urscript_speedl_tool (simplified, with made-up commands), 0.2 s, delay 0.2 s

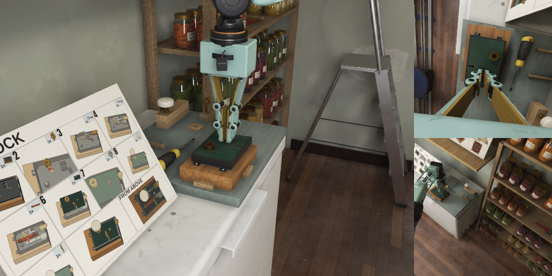R 53 455 980, 0 100 0, -93 0 38, 7. Camera 559, 0 43 90, 100 0 0

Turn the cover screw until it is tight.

speedl(in_tool([0.000, 0.000, 0.000, 0.00, 0.00, 0.00]), a=5)
rq_move(227)
